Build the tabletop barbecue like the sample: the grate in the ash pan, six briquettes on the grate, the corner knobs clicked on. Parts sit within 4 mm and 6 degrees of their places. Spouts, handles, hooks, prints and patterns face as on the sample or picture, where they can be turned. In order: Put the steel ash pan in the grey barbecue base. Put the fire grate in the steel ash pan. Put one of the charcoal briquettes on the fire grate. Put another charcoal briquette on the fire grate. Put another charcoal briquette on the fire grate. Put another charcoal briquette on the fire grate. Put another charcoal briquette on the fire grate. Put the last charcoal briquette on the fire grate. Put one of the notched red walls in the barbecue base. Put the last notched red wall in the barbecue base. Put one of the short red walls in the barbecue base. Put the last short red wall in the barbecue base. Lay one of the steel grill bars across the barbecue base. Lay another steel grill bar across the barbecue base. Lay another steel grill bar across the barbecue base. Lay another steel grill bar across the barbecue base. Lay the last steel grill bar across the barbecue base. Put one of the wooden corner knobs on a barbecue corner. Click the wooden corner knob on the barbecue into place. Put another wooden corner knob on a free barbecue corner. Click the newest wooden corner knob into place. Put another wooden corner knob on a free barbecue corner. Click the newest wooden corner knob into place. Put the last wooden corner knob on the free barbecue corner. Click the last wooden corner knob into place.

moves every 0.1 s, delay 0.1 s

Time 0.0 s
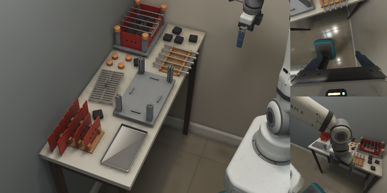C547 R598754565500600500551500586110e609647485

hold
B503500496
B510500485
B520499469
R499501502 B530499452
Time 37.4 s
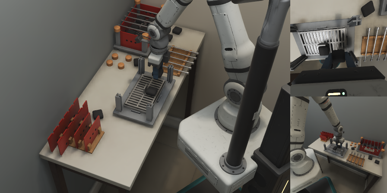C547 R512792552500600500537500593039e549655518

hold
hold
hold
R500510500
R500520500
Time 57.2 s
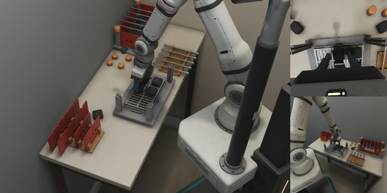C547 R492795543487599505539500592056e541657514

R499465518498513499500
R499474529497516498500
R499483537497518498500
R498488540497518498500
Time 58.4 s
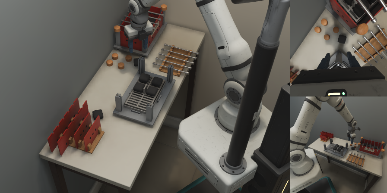C547 R491789588496600501592503538056e540668536

R499534520499518498500
R500535514499517498500
R500529507500514499500
R500521502500510499500
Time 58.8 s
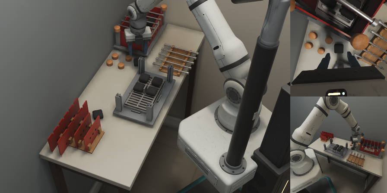C547 R491804595499600500599501514056e534679544

R500510500
R500503500
hold
hold
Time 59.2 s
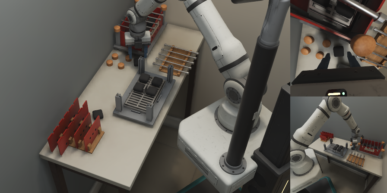C547 R491807595500600500599500510056e533680546

R500510500
R501521499
R501525499
R500520500
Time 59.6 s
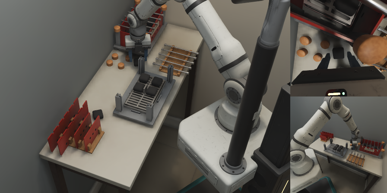C547 R491814594500600500599500510056e531684548

R500511500501500501500
R500504500
R500500500500500500500
R500499500
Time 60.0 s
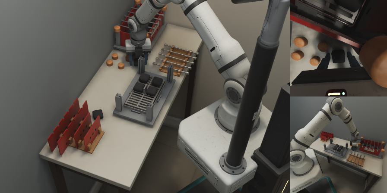C547 R491817594499600500599501510056e531686549

hold
R500500499500500500481
hold
R500500500
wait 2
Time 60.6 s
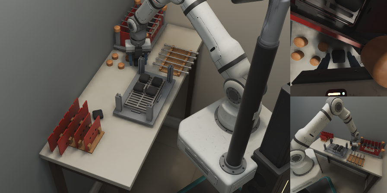C547 R491817594500600500599500510056e530686549

hold
hold
hold
hold
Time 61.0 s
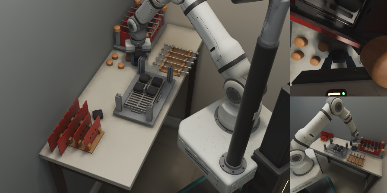C547 R491817594500600500599500510039e530686549

hold
R500498500
R500487500
R500474500
R501461499500498500500
R501453498500494500500
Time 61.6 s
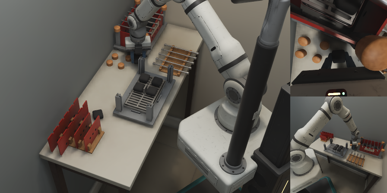C547 R491809594499600500599500511039e533680545

R501450491500489500500
R502452482500484500500
R504458471500481500500
R506466462500481500500
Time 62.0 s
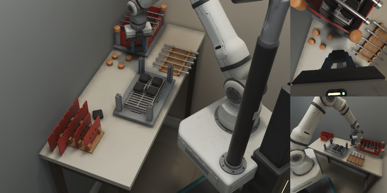C547 R492789589499600501596501529039e540667534

R507477455500481499500
R507485451499481499500
R507493448499481500500
R507498447500482500500
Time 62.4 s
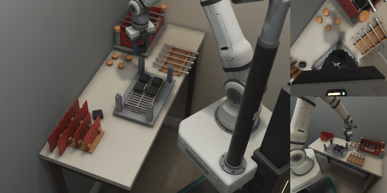C547 R494779569499600500583500555039e546657520

R507502447500482500500
R507506448499481500500
R507510449499481500500
R507513449499481500500
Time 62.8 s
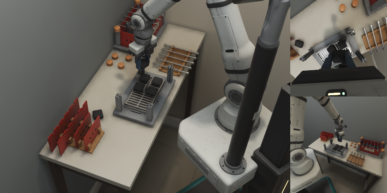C547 R497781547499600500565500576039e549652510

R507517451500482500500
R506519455500483500500
R504519467499486500500
R503517480499490500500
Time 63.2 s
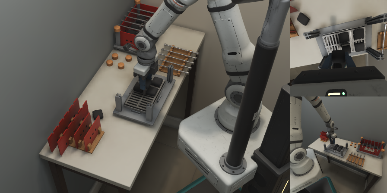C547 R500788527499600501543500590039e546652504

R502510492
R500503498
R500500500500500500500
hold
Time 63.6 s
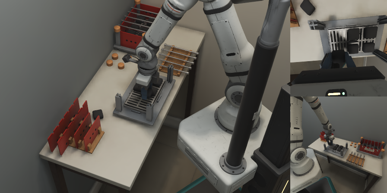C547 R501792523499600500537500593039e544653504

hold
R500510500
R499520500
R499525500500499499500
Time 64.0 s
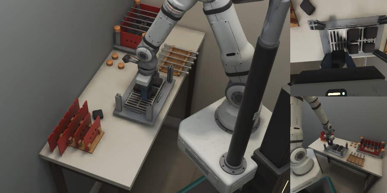C547 R501795523499600500537500593039e540655506

R500523500
R501517499
R500512500
R500506500
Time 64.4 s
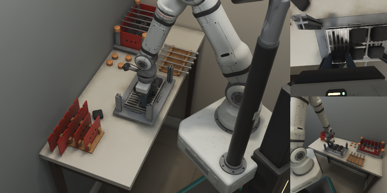C547 R500804523500600500536500593039e533660509

hold
hold
R500500500500500500517
hold
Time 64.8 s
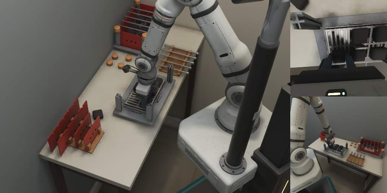C547 R500805523500600500536500593039e533660509

hold
hold
R500497500
R500488500
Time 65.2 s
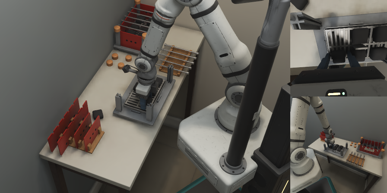C547 R500805523500600500536500593056e533660509

R499478500500499500500
R491468498499494501500
R479462496499489502500
R466466495499485503500
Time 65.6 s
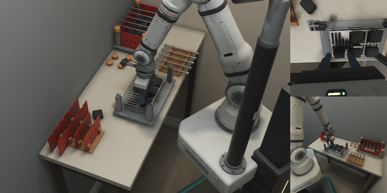C547 R496792522498600499528501596056e542654504

R457475493500484503500
R451484493500484503500
R448490492500483504500
R448496492500483504500
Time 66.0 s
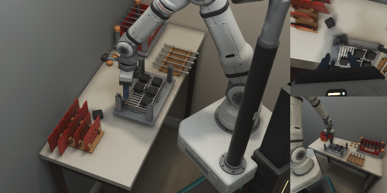C547 R476784519494600498504502600056e538655501

R449504492500484504500
R453517492500484504500
R461528493500484504500
R474536495501489503500
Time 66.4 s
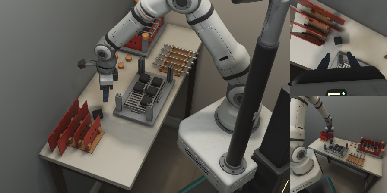C547 R456790516490599496479501598056e524664502

R487540498501494502500
R495534499500497502500
R498525500
R499513500
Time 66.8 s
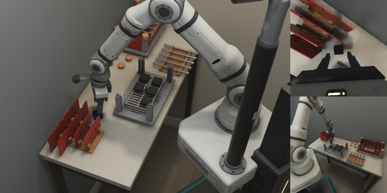C547 R452805515488599496473500596056e515672504

hold
hold
hold
R499511499
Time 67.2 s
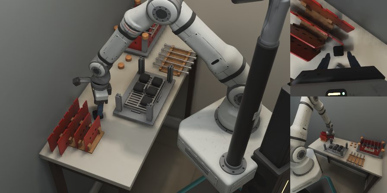C547 R452806515487599496474500596056e514673504

R498521499
R497524499500501500500
R497520499
R499511499
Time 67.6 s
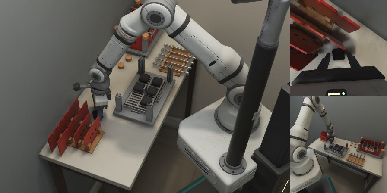C547 R451815515487599496475500597056e509679505

R499504500
hold
hold
R500499500500500500481
hold
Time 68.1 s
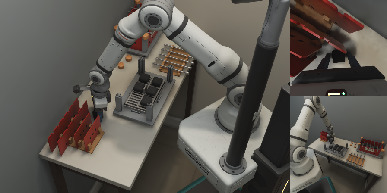C547 R451816515487599497475500597056e509680505

hold
hold
hold
hold
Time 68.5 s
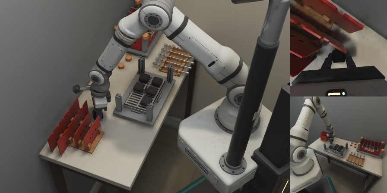C547 R451816515487599497475500597039e509680505

R501499500500500500497
R502490500
R503479500
R505466501500504500500
R508458503500509499500
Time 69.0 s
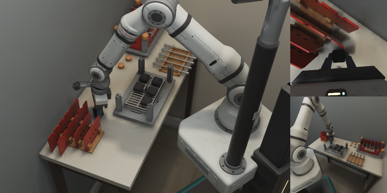C547 R452807515487599497477500597039e514674504

R512454504500512499500
R515454506500513500500
R521456508500514500500
R527460510500514499500
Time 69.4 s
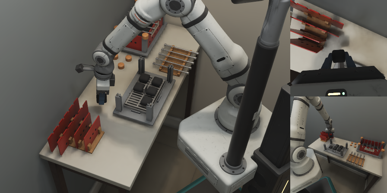C547 R458788518487599499496500600039e528661501

R534468513500514499500
R538478515500514500500
R542491517500514500500
R542505517500514500500
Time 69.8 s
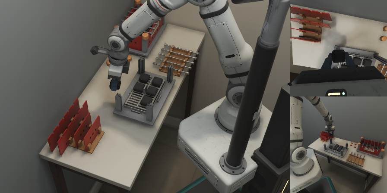C547 R474778524487599502517500599039e543653501

R536520514500513500500
R526530510500512500500
R515529506500510499500
R506522503501507500500
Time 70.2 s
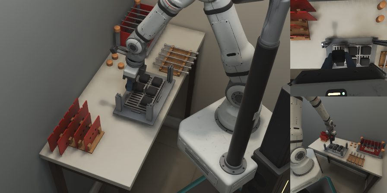C547 R486788529488599504534501594039e543654505

R502511501
R501504499500501500500
hold
hold
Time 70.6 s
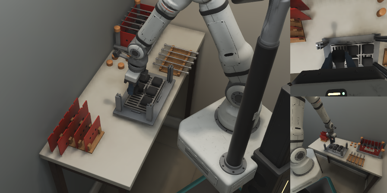C547 R487792529488599505537500593039e541655505

R500499500
hold
R500505500
R499515500
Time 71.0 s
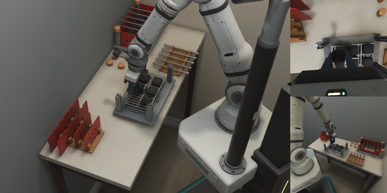C547 R487792529488599505537500593039e540655506

R499522501
R499523501
R500520500
R500515499
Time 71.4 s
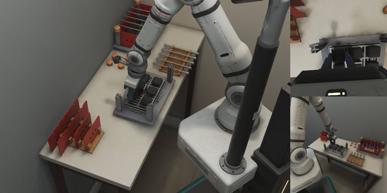C547 R486802529488599505537500593039e533660509

R500509499
R500503500
hold
hold
R500500500500499500513
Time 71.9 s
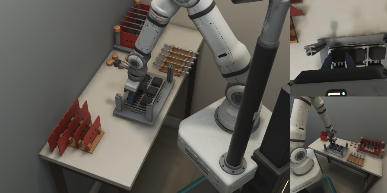C547 R486804529488599505537500593039e531662510

hold
hold
hold
hold
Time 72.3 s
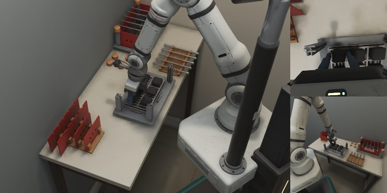C547 R486804529488599504536500593052e531662510

hold
R500494500
R500483500
R500472500500499500500
R500465500501496499500
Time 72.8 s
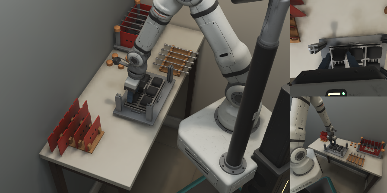C547 R486797529488599504535500593052e536658508

R497465498501491499500
R492470494501486498500
R486477490501484498500
R481483487501483498500
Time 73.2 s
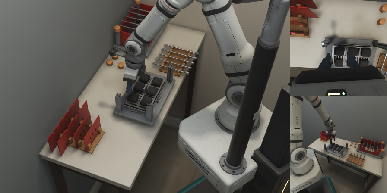C547 R483784526489599504518498598052e543653502

R478488485501482498500
R477493484501482498500
R476496484501482498500
R476498484501483498500
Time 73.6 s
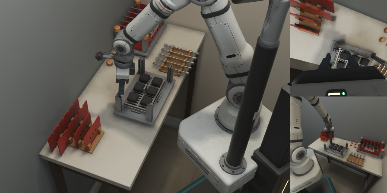C547 R473781520491600503491496600052e540654499

R476500484501483498500
R476502483501482498500
R476502483501482499500
R476503483500483499500
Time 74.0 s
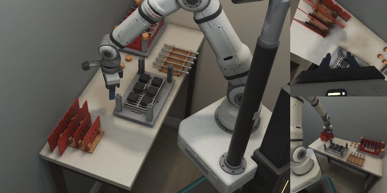C547 R463781513493600503465495594052e533658497

R476504484500483498500
R476505484500482498500
R476505484500482499500
R477505484500483499500
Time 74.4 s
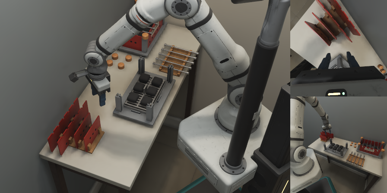C547 R453783506496600502442496581052e525663495

R476506484500483499500
R476507484500482499500
R477507484500482499500
R477507484500482499500
